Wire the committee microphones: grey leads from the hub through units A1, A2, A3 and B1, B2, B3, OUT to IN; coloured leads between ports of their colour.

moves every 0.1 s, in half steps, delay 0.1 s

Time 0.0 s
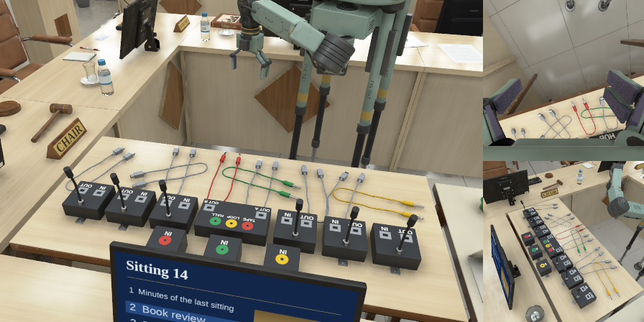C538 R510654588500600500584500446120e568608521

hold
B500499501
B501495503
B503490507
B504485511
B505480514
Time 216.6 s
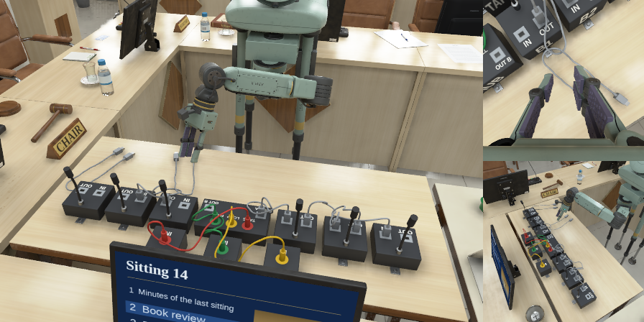C538 R464679497479593472424502565032e562646539

R496504545515468489500e463498487
R496504543515468491500e465494491
R498504542517468490500
R496504545517468490500
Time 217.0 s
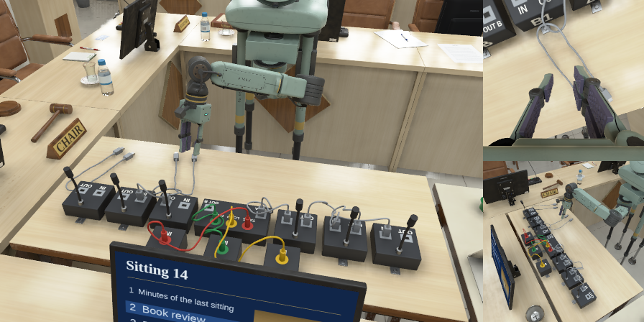C538 R464679505490597478412501547032e555644538

R496506543517468492500
R496508543518468494500
R496506545520468494500
R496506545520470496500
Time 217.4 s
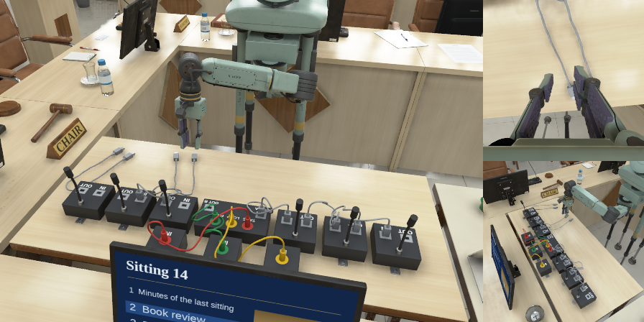C538 R463681516499600492402501522032e550641538

R496508545520468498500
R496508543518468498500
R496506541518470498500
R495504537516474501500
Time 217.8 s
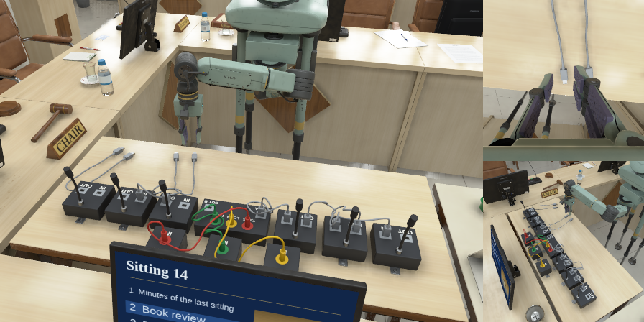C538 R462682525501600505400501499032e548641538

R496504528512480501500
R498502520508486501500
R499502510
R500500504502498500500
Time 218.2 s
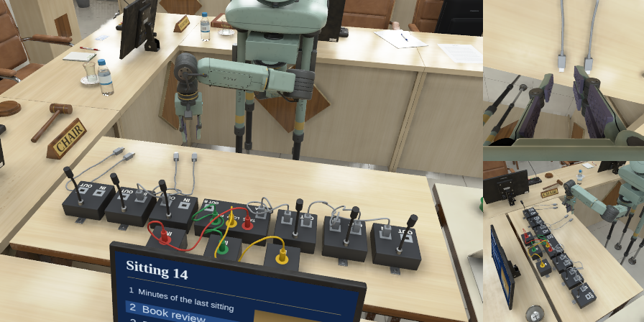C538 R461683528499600510400500491032e549641538

R500500500
hold
R500502498502500500500
R502514496506502501500
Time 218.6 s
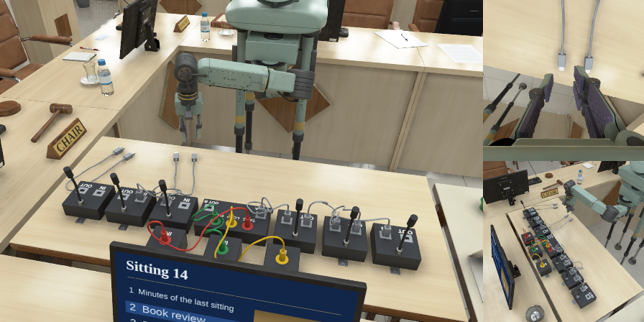C538 R461683528500599510400501490032e548641537

R503528490512504501500
R505546484518506500500
R505558484522508502500
R505564488520506502500e502558480
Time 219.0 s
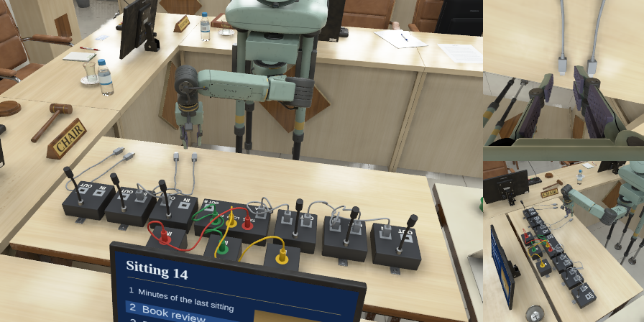C538 R462692526499597523400500495032e548649534

R503566492514502501500e500556482
R502554496508502499500e503538490
R500538500504500500468
R500520502
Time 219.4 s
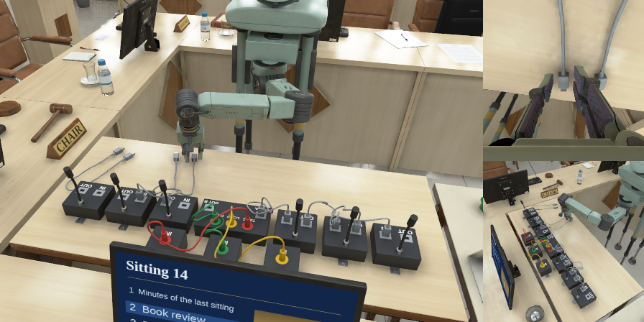C538 R462703525500595530400501496032e548658531

R500508502
hold
hold
hold
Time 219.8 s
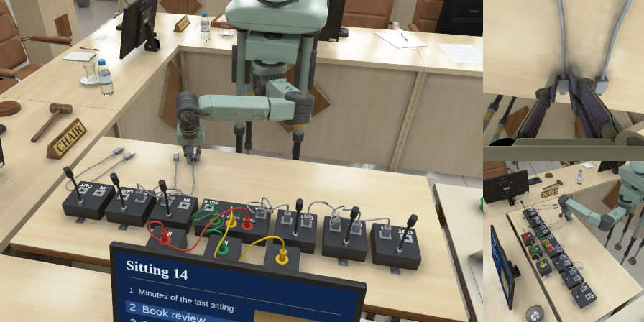C538 R462704525499595530400500496018e549658531

hold
hold
R502486498492502499500
R502466498484502499500
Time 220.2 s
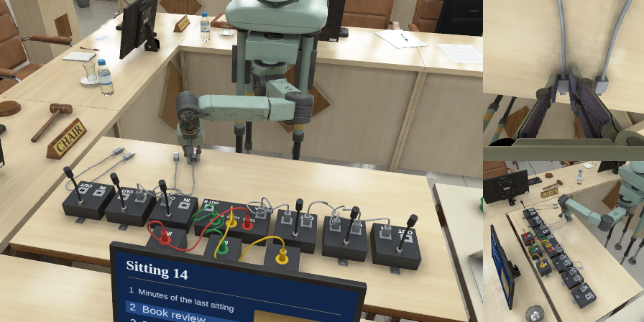C538 R462702525500596526400500497017e549657532

R500444496476502500500
R499434492472502498500
R500438482468504499500
R501450468464506499500
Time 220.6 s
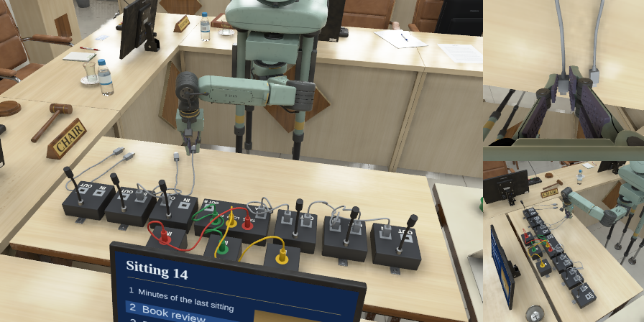C538 R462690523500600508400500498017e549646536

R502466456462506499500
R503476447462506499500e505478512
R503480444462506501500e510504501
R503482442462506501500e512510499
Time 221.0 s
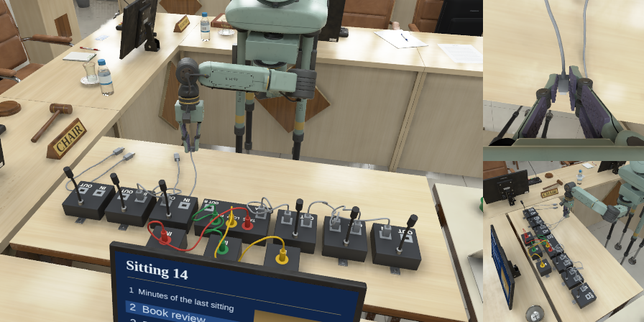C538 R463684512500598480400501503017e551641538

R503484444462506501500e514500503
R503484444462506501500e516506501
R503488444464506503500e516520495
R503490442462506503500e520518498
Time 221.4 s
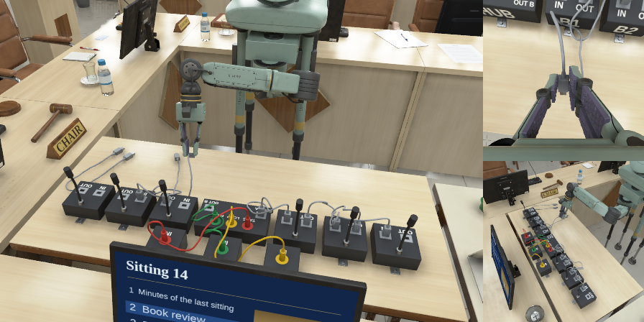C538 R464681500497589454400501507017e554644538

R503490442462508503500e520516500
R501490444462508503500e520530494
R503492444462506505500e522532494
R503494444462506505500
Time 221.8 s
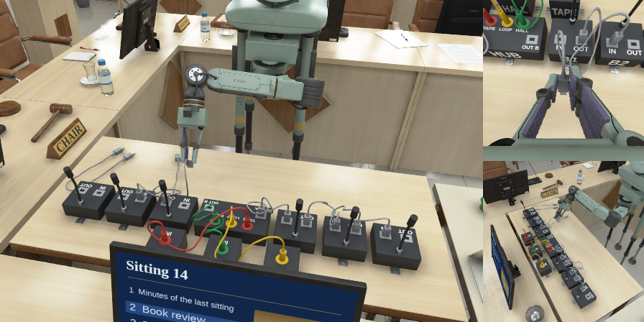C538 R464679486491570429401500512017e558649537

R503494442462506505500
R503496442462506505500
R501500444464506505500
R501506444466506505500
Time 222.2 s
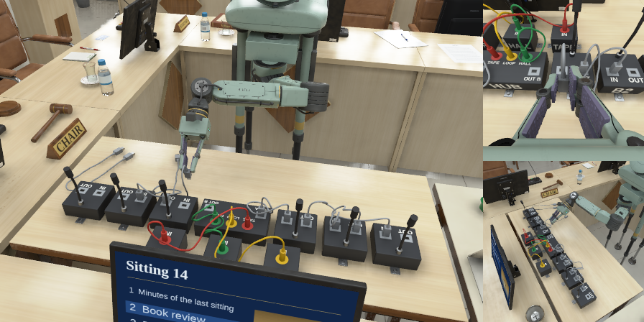C538 R465678473486549414401501517017e562652537

R499516444468504507500e510522497
R495526444470504507500e504520496
R494532452478502504500e499524492
R495530466486500503500e491528489
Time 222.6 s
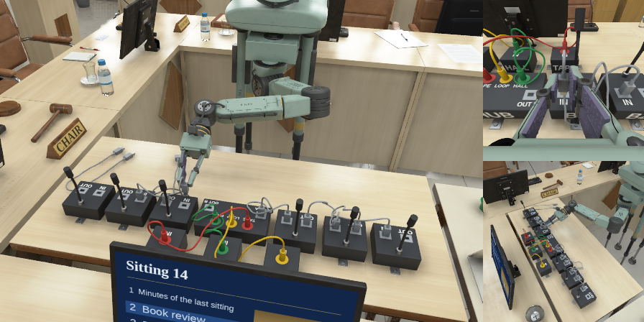C538 R464683463483532407402501519017e563657536

R496518482492500503500
R499506494
hold
hold
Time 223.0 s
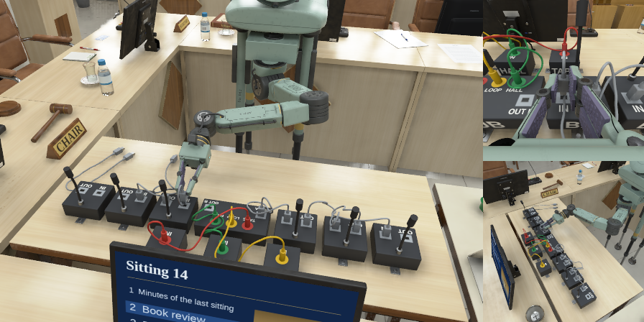C538 R463685461482529406402500519017e563660535

hold
hold
hold
hold
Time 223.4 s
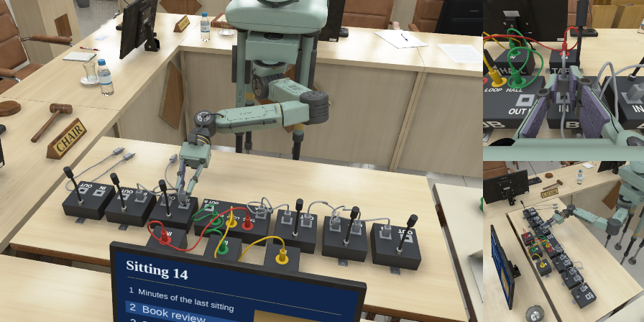C538 R463685461482529406402500519017e563660535

hold
hold
R500502500
R500506500502500500500
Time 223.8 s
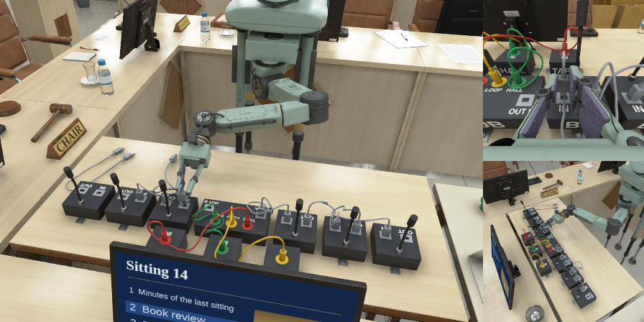C538 R463685461482529406402500519017e563660535

R498510498504500502500
R498512498504500502500
R500512500
R500514500
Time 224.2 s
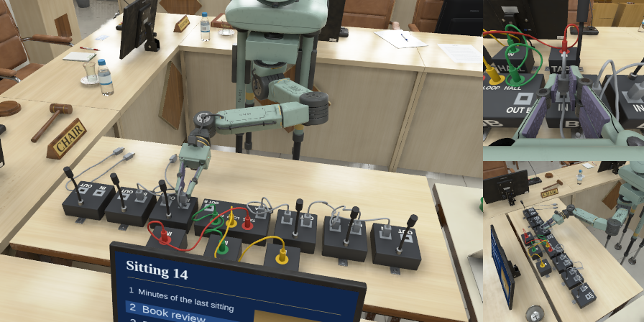C538 R463686460482530406402499518017e563661535

R500520500
R500524500
R500528498
R500532498
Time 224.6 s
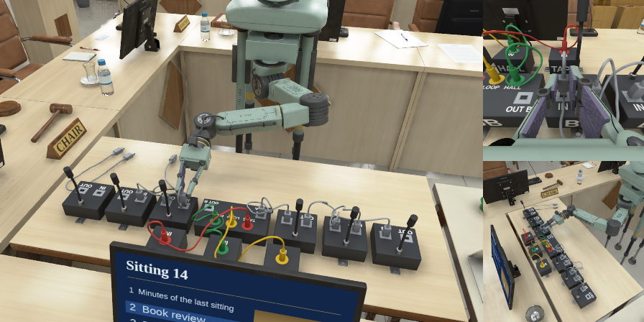C538 R463687461482528406402499519017e563662535

R500536498508500497500
R500540496510500497500
R500544496512500497500
R500506496500500500500
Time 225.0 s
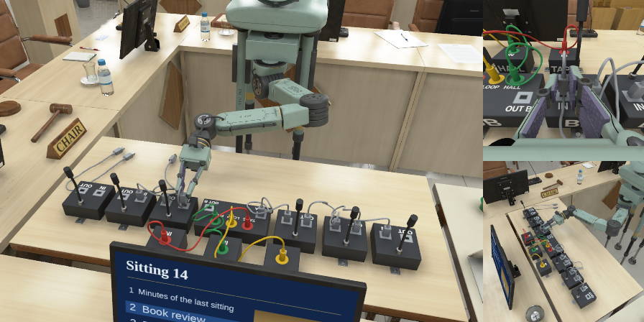C538 R463687461482527406402499519017e563663534

hold
hold
hold
hold
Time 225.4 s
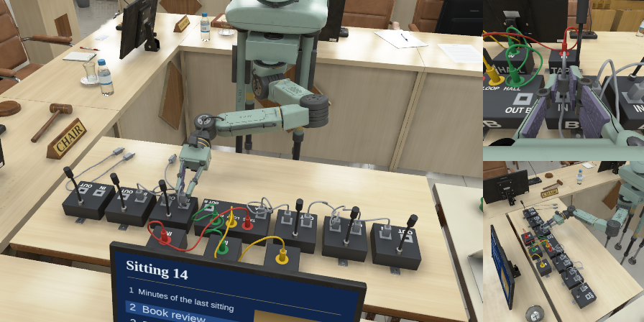C538 R463686461482526405402499519017e563663535

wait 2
R500512500
hold
R500512498
hold
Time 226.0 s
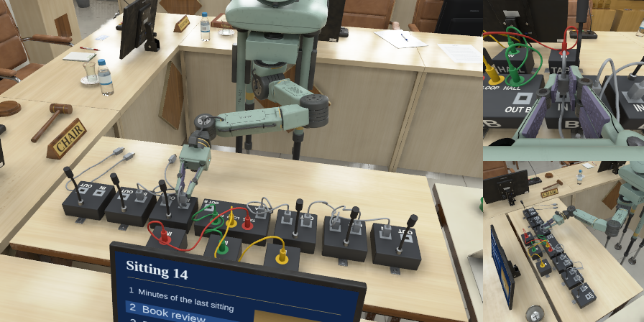C538 R463687461482526405402499519017e563663534

hold
hold
hold
R502492498
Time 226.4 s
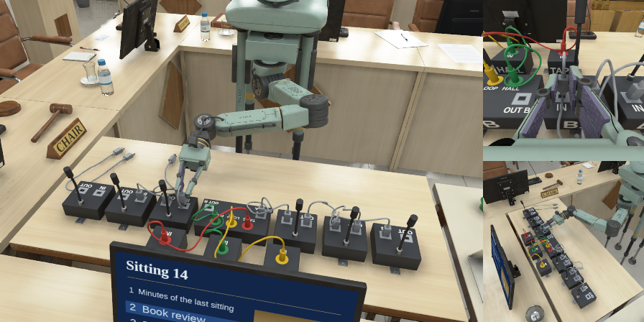C538 R463686461481526405402498519017e563663534

R508472497
R536460497506500497500e530468519
R564466498510500497500e553468531
R580484497510500499500e570478540
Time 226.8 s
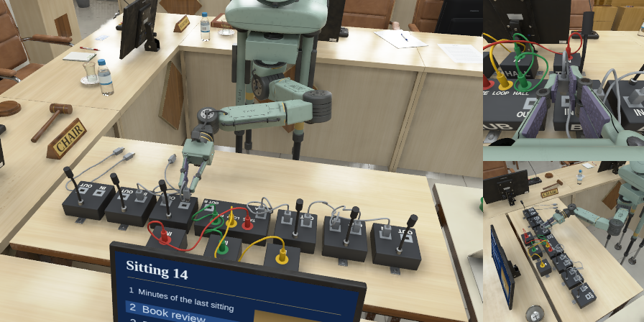C538 R470680460482531407402499518017e569658538

R580502495508500499500
R552520493
R519530492498500500500
R501524494
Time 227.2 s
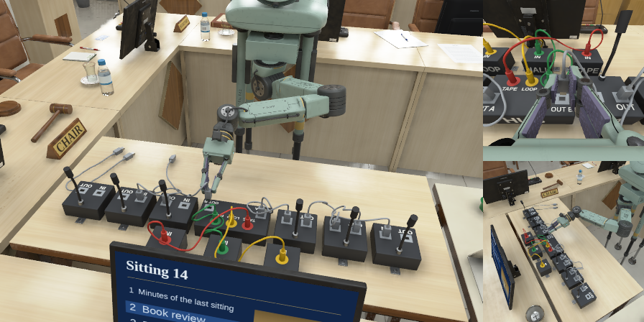C538 R481683459482534408402499519017e579659543

hold
hold
hold
R500502500
R500506500498500500500
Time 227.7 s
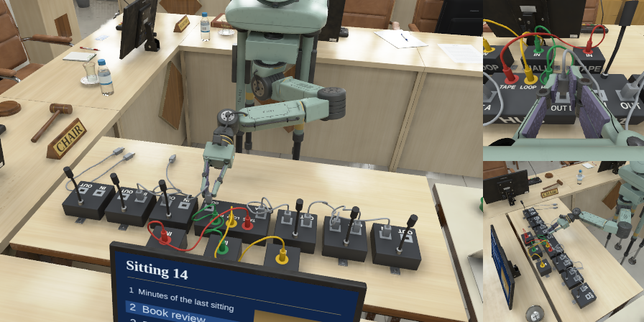C538 R481684459482533407402499519017e578660543

R500510500496500500500
R500512500496500502500
R500512500
R502512500
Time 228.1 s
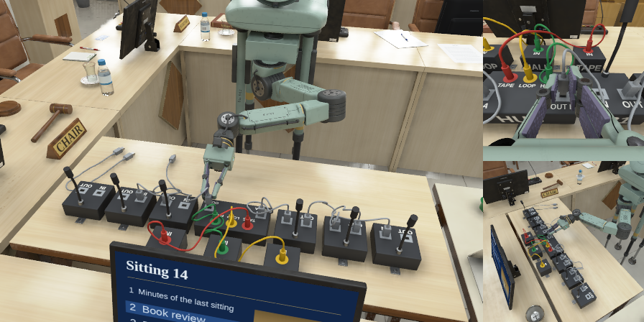C538 R481687459482531407402498519017e579663543

R500512500
R500510500
R500512500
R500516498
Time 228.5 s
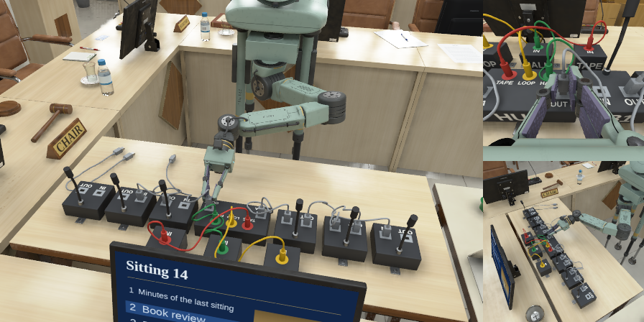C538 R482688459482530406402498519017e579664542

R500518498
R500518498504500498500
R500522498
R500524498506500499500
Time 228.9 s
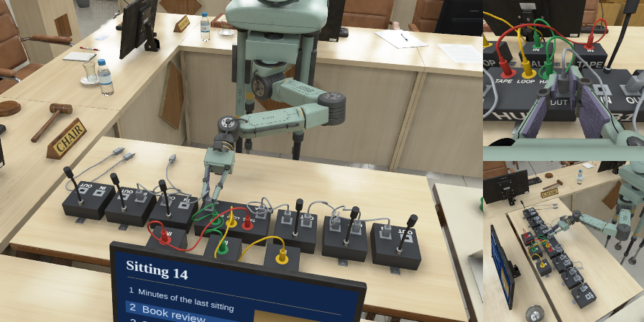C538 R481689459482530406402499519017e579665542

R500528498508500499500e496498498
R500532498
R500530498508500497500
R500534496510500497500
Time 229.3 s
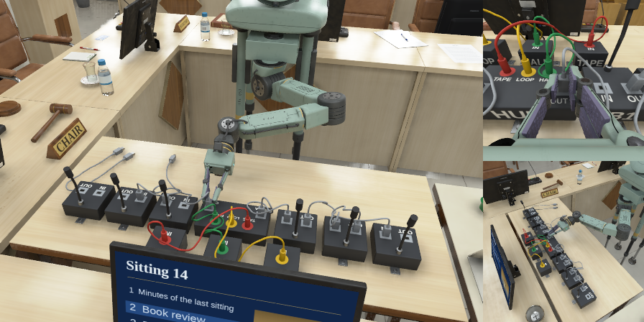C538 R482690459482530406402498519017e579665542

R500538496512500497500
R500544496514500497500
R500506496500500500500
hold
hold
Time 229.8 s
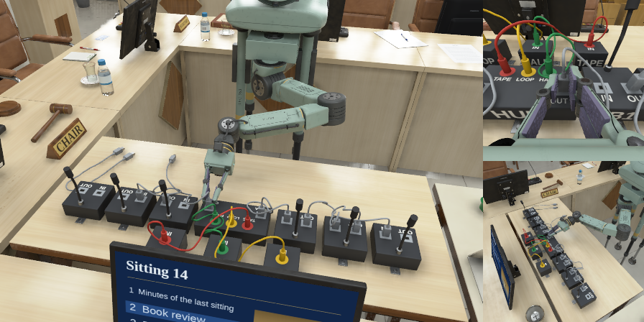C538 R482691459481529406402498519017e579666542

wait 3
R500508496
hold
R500510496
hold
hold
R500502496
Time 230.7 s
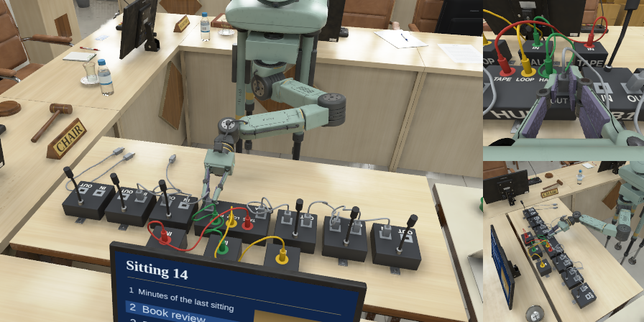C538 R482691459482530406402498519017e579666542

R500496496502500500515
hold
hold
hold
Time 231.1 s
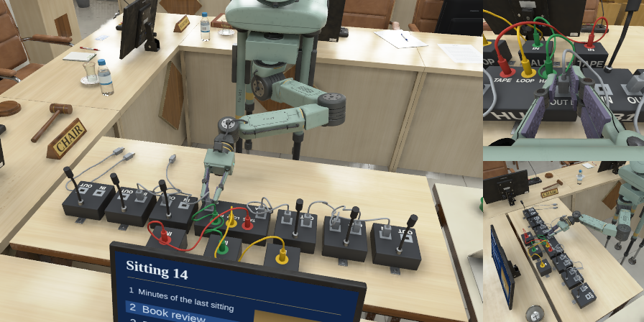C538 R482690458482531407402498519029e579665542

R500500502
R504492518502500500500
R506484540504500500500e511474513
R505474562508500497500
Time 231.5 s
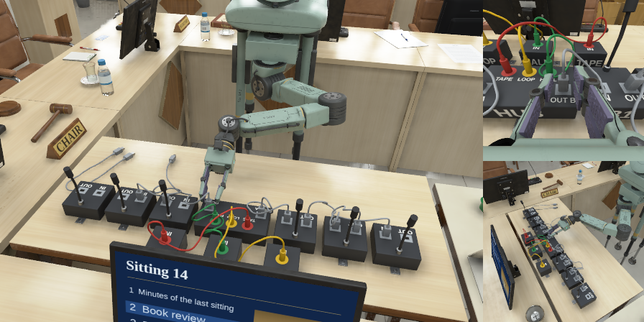C538 R482688463481532407402498519032e580663544

R502468572514500497500
R488474567524500496500
R471480559532502493500
R461486554535502491500
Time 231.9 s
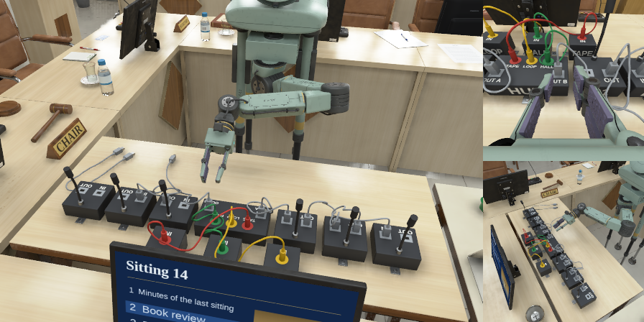C538 R480683477482547413402498519032e580654546

R456486552537502491500
R456488550539502492500
R456490548537502493500e447496473
R458492548537502491500e443506469
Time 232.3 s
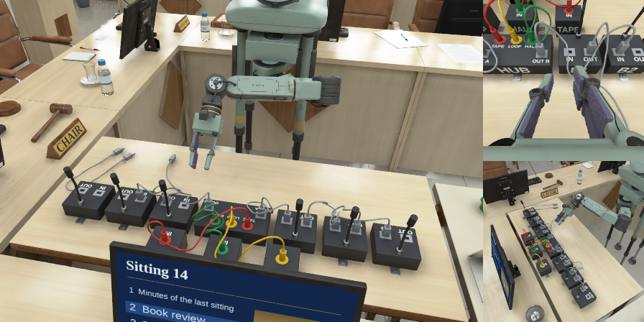C538 R469680489485572432402499521032e569648542

R458494550537504491500
R458494552537504491500
R458496550537502491500
R456500550537502491500
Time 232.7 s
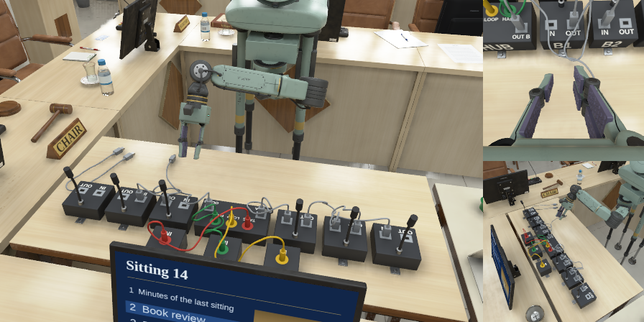C538 R461679499488587453403499523032e556647537

R458502550535502491500
R458506550535502491500
R458508550537502491500e437494492
R458508550537502491500
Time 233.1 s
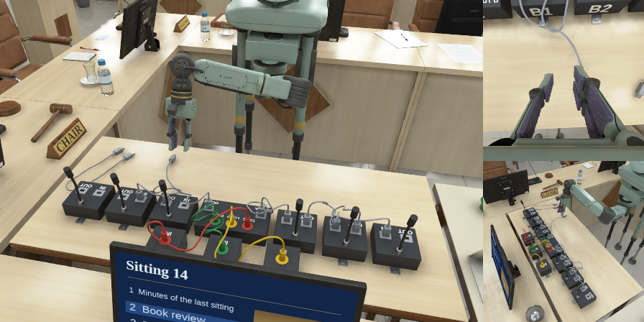C538 R451680511495598482403500524032e542645534

R460506550535500491500
R462508548533502491500
R466508543529502491500
R473506533524500494500
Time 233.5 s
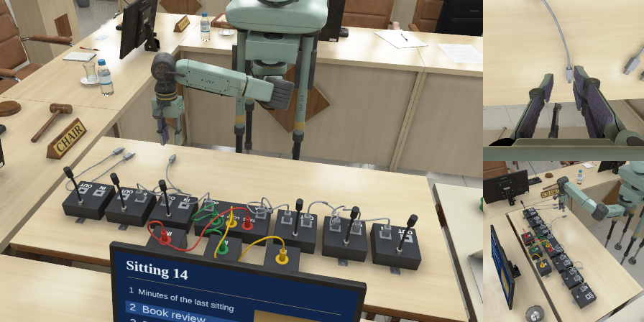C538 R444681520501600503403500525032e528647533

R480504524518500496500
R491502511
R498500502502500500500
R500500500
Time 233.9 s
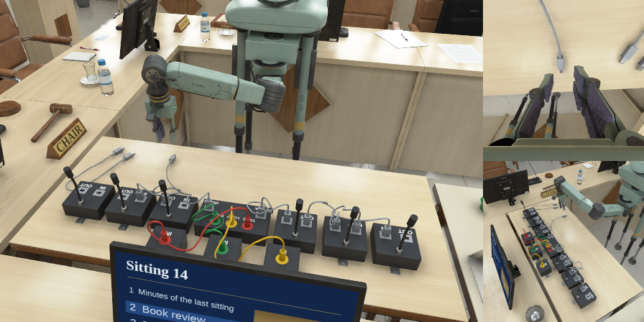C538 R441682523503599511403500525032e524648533

hold
R500502500500500500496
R502506498506500497500
R502512498514498497500
R502520496522498496500e488512497
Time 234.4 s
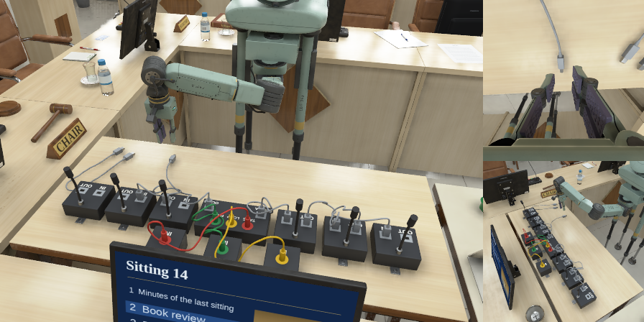C538 R442684523504598518403500525028e523650532

R504524496526498494500e484504499
R503524494529496491500e480504502
R503526494530496493500e480510500
R503528494530496493500e476522496
